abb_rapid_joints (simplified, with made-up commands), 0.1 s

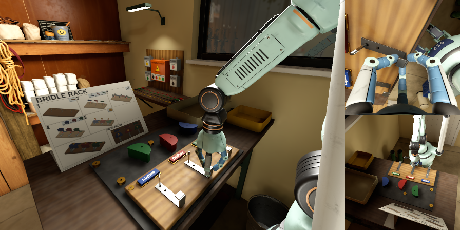R joints -17 -13 141 -6 42 -163, 227 68 62, -3 -2 -100, -100 -8 3, 22, tips 0 -18 145, 17 10 145, -17 10 146. Torso joints 132. Base. Camera -48 410 446, 75 -52 -41, -56 -83 0
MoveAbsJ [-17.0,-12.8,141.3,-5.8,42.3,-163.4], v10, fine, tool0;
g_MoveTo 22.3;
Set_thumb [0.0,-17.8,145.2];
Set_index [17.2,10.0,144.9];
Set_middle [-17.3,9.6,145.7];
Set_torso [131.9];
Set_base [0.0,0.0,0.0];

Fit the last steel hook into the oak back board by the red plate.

MoveAbsJ [-17.0,-13.1,142.3,-6.2,40.7,-163.0], v40, fine, tool0;
g_MoveTo 7.2;
Set_thumb [0.0,-12.9,143.4];
Set_index [7.5,6.2,140.4];
Set_middle [-8.1,7.1,141.7];
Set_base [0.0,0.1,0.0];
